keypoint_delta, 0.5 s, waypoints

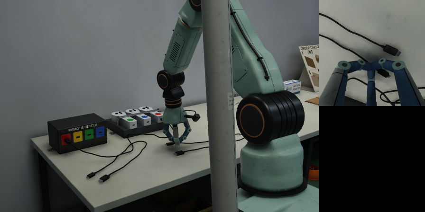R 74 503 1206, 12 99 6, -90 14 -42, 0, tips 0 -6 132, 7 2 134, -6 2 133. Base. Camera 525, 0 29 96, 100 -1 0

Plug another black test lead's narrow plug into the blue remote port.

R500497501529496511471505487t500523477i469484461m530484462 B500500500
